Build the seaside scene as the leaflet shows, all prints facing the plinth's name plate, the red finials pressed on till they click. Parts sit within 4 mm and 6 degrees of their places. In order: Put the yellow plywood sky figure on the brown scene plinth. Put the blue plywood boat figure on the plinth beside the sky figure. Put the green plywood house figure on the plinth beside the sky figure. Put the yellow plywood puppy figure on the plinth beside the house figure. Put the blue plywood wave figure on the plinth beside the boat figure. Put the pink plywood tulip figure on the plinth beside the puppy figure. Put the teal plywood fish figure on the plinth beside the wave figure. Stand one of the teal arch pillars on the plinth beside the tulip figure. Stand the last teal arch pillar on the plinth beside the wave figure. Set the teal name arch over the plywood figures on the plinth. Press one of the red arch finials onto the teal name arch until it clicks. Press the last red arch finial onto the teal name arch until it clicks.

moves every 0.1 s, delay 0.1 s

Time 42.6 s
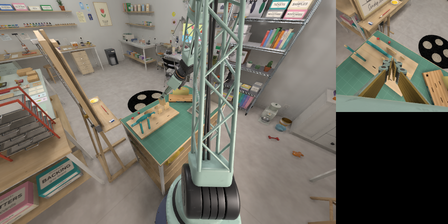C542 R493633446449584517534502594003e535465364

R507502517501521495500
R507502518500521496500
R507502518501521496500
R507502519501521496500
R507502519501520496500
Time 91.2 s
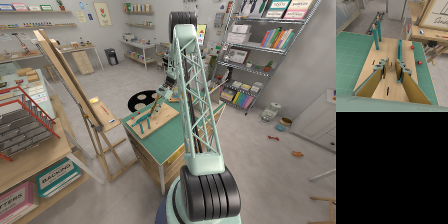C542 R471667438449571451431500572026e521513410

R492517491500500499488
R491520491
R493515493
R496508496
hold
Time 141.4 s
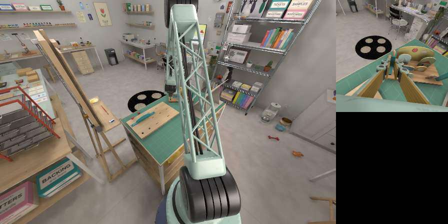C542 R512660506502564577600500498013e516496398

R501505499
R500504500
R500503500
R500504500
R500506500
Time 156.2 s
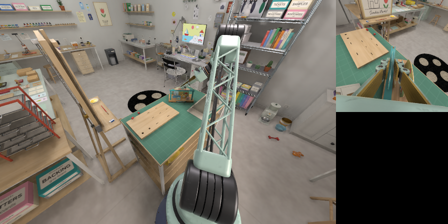C542 R544642506424565501502500600016e578523410

R503457494500498496500
R485474484500493490500
R468495477500490485503
R460507473500488482500
R460512472501488481503
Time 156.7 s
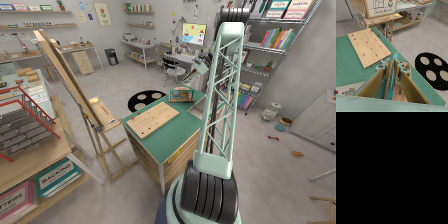C542 R541627500432573497495499600017e571508403

R460515473502488481500
R459514472502488481500
R460513473503488481500
R459514473504488481503
R460513472505488482500
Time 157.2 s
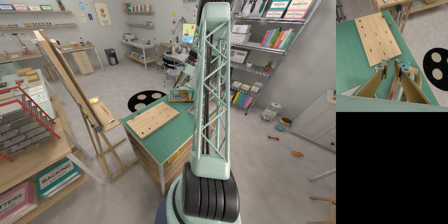C542 R521634486458590490475499597020e547493396

R460513473505488482500
R460513473506488482500
R459513473507489482503
R460513472508489483500
R460513473508489484500
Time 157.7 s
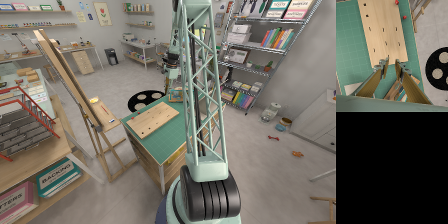C542 R499642471491600496454499589026e516481383

R460513474509488484500
R459513473509489484503
R460513473510489485500
R460514474510489486500
R462512474511489487500
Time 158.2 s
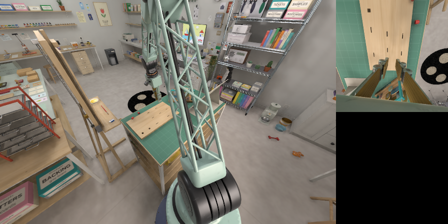C542 R479649457517598514437500578029e491478372

R462512475511490488503
R464512475511490488500
R464513476511490488500
R463514475512490489500
R461513475513489489503
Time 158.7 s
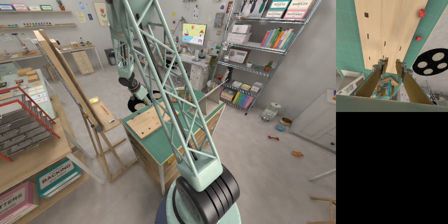C542 R461655445530589534425500566032e471480364

R460513475514489489500
R459513474515489490500
R460513474516489491500
R461513474516488491503
R460514474516488492500
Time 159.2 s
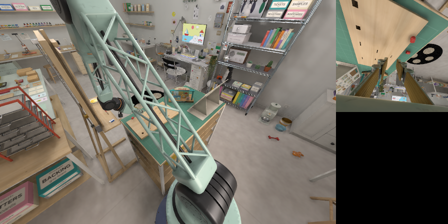C542 R441661432535571561414500550035e443491353

R461514474516489493500
R463512476515490494500
R469512481513491494500
R480513490510494496500
R489513499507496498500
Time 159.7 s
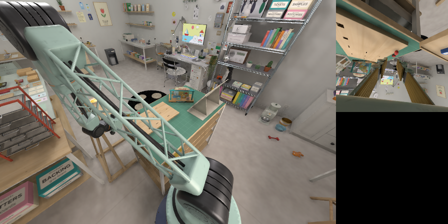C542 R420668419528547584405500532038e412514339

R496511505504498499500
R500506505
R501503504
hold
hold
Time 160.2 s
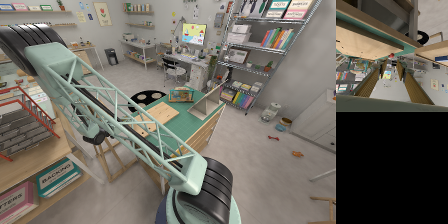C542 R418672421527542587405500530038e409519340

hold
R503505505
R505510511
R506514515
R505512515500500500491
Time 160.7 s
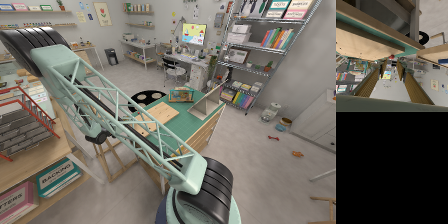C542 R420676424527542586405500530038e409523344

R504510512
R503508508
R502504504500499500500
hold
hold
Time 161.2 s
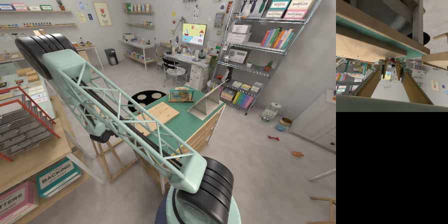C542 R422679428527542587404500530029e410526348

R499500500500500500471
hold
hold
hold
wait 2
R500487500
